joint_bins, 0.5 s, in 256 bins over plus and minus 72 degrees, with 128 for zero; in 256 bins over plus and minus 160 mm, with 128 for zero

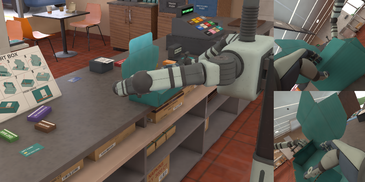R joints 79 49 53 69 -49 -54 3, 511 -168 1039, -44 89 -10, 90 44 2, 81, tips 13 -11 103, 18 89 104, 3 89 105, -10 90 102. L joints 86 47 66 85 -11 -43 -101, 534 80 1031, 10 -66 -74, -10 74 -67, 39, tips 12 -14 104, 18 -65 105, 3 -66 106, -11 -66 102. Torso joints 816. Base. Camera -327 1323 1654, 53 -75 -39, -82 -58 -2

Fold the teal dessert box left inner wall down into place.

122 126 132 123 121 126 122 255 128 128 128 128 128 128 128 128 128 127 128 128 128 128 128 128 128 128 128 124 128 128 128 128 128 128 128 128 127 128 128 128 128 128 128 128
